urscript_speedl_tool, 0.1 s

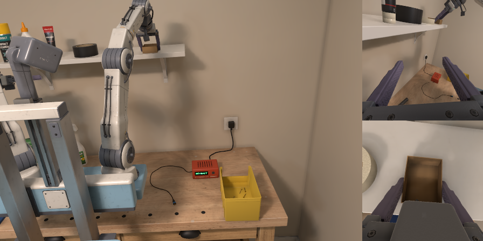R -162 216 1365, 1 77 63, 100 0 -1, 70. L -662 289 1223, 90 7 42, 42 -25 -87, 80. Camera 894, -3 41 91, 100 7 0

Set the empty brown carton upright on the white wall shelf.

speedl(in_tool([0.000, 0.000, 0.000, 0.00, 0.00, 0.00]), a=5) # right
rq_move(1) # right
speedl(in_tool([0.000, 0.000, 0.000, 0.00, 0.00, 0.00]), a=5) # left
rq_move(0) # left
